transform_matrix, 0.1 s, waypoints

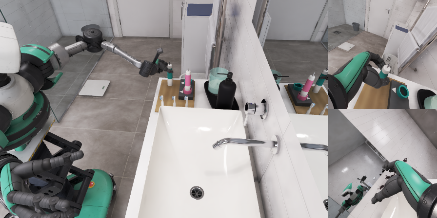R 503 -379 453, 96 26 1, 25 -94 22, 96, tips 15 -12 123, 21 106 124, 4 106 125, -13 107 122, -28 104 102. L 588 495 108, 69 39 -61, 50 -87 0, 39, tips 15 -19 124, 24 -73 125, 6 -73 125, -10 -40 66, -21 -39 60. Base. Camera 690 -557 791, -10 72 -68, 99 10 -4
right matrix: -0.070 0.255 0.964 0.503 0.212 -0.941 0.264 -0.379 0.975 0.223 0.012 0.453; gripper: 0.096; thumb: 0.015 -0.012 0.123; index: 0.021 0.106 0.124; middle: 0.004 0.106 0.125; ring: -0.013 0.107 0.122; little: -0.028 0.104 0.102
left matrix: 0.533 0.496 0.685 0.588 0.305 -0.868 0.392 0.495 0.789 0.000 -0.614 0.108; gripper: 0.039; thumb: 0.015 -0.019 0.124; index: 0.024 -0.073 0.125; middle: 0.006 -0.073 0.125; ring: -0.010 -0.040 0.066; little: -0.021 -0.039 0.060
base: 0.000 0.000 0.000

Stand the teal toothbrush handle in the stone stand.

left matrix: 0.533 0.495 0.686 0.587 0.304 -0.869 0.391 0.495 0.790 0.000 -0.613 0.109; gripper: 0.029; thumb: 0.015 -0.024 0.124; index: 0.024 -0.066 0.125; middle: 0.007 -0.066 0.125
